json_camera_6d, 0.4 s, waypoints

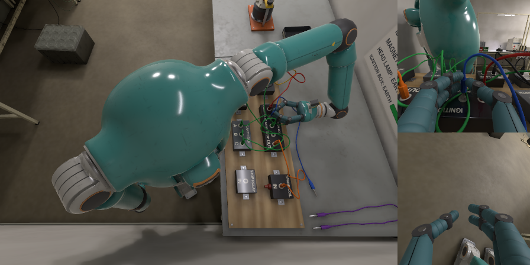R -376 317 1207, -30 -27 92, 42 -90 -13, 17, tips 0 -18 145, 12 16 146, -12 16 146. L 316 -81 777, -100 4 8, 0 -92 38, 4, tips 0 11 145, 12 -9 146, -12 -11 147. Base. Camera 1580, -5 -36 -93
{"right": {"position": [-0.376, 0.317, 1.207], "rotation": [-0.860, -0.343, -0.378, 0.416, -0.900, -0.130], "gripper": 0.017, "thumb": [0.000, -0.018, 0.145], "index": [0.012, 0.016, 0.146], "middle": [-0.012, 0.016, 0.146]}, "left": {"position": [0.316, -0.081, 0.777], "rotation": [-0.084, -0.383, -0.920, -0.004, -0.923, 0.384], "gripper": 0.004, "thumb": [0.000, 0.011, 0.145], "index": [0.012, -0.009, 0.146], "middle": [-0.012, -0.011, 0.147]}, "base": [0.000, 0.000, 0.000]}

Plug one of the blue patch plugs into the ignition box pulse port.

{"right": {"position": [-0.376, 0.317, 1.207], "rotation": [-0.860, -0.343, -0.378, 0.416, -0.900, -0.130], "gripper": 0.017, "thumb": [0.000, -0.017, 0.145], "index": [0.012, 0.016, 0.147], "middle": [-0.012, 0.016, 0.147]}, "left": {"position": [0.315, -0.081, 0.780], "rotation": [-0.086, -0.382, -0.920, -0.004, -0.924, 0.384], "gripper": 0.000, "thumb": [0.000, -0.005, 0.137], "index": [0.012, 0.005, 0.140], "middle": [-0.012, 0.004, 0.141]}, "base": [0.000, 0.000, 0.000]}
